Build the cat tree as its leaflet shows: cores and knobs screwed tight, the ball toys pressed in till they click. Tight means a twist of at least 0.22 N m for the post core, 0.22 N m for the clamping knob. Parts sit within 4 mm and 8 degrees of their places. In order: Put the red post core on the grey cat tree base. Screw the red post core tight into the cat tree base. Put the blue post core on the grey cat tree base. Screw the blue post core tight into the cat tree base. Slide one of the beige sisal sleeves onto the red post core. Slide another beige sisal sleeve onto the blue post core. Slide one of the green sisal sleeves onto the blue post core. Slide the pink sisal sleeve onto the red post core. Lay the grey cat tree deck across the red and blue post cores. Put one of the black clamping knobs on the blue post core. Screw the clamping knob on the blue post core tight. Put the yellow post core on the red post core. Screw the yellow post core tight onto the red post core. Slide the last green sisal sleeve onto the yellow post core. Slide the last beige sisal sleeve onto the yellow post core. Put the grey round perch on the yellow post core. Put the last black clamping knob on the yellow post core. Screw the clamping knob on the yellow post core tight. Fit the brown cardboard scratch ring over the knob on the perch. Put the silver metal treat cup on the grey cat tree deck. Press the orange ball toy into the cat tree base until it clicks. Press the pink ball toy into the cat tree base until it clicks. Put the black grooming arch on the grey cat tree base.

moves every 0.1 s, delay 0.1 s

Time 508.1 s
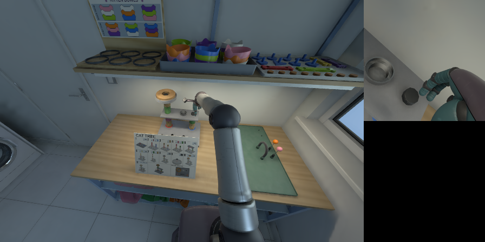C544 R532656433500600501505499600042t515521624i523578625m506577624r490540565l479539559e538569323

R574504456499511500500t500494501i501501500m500502501r500500501l500500501
R574504457499511500500t499489501i501504500l500500501
R574504458500511500500
R575504459500511500500
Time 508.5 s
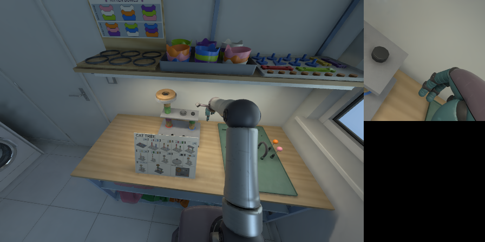C544 R554657420500600500517500599049t515515624i524579625m506579625r490540566l479539560e546560315

R576504461500511500500
R577504463499511500500
R578504466499511500500
R578504469500512500500
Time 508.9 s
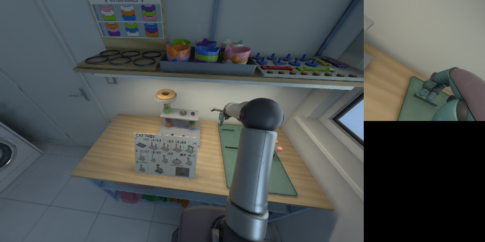C544 R578659408500600500529500596050t515515624i524579625m506579625r490540566l479539560e556557310

R579504471500512500500
R580504473500512500500
R581505475500512500500
R582505477500512500500
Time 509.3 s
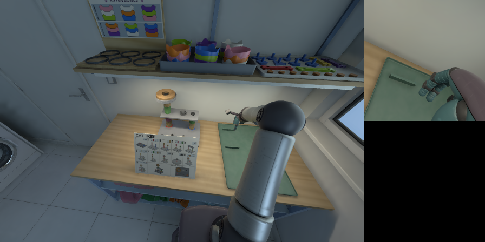C544 R602660400499600500541500591050t515515624i524579625m506579625r490540566l479539560e567557306

R582504480500512499500
R582505482500512499500
R582504484500512500500
R583505485500512500500
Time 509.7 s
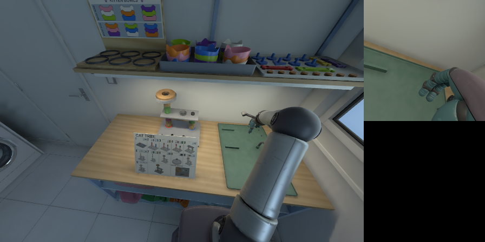C544 R628662394500600500552500585050t515515624i524579625m506579625r490540566l479539560e577562305

R583504486500511500500
R583504486500512500500
R583504486500512499500
R581506486500512499500
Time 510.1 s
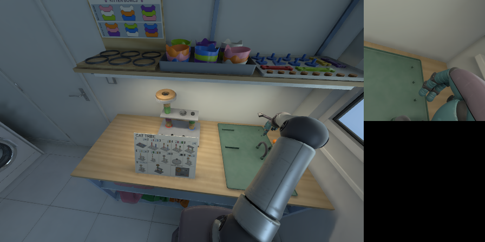C544 R654663390499600500563501578050t515515624i524579625m506579625r490540566l479539560e589572306

R573514487500510499500
R560522489501509500500
R540528492
R522528495
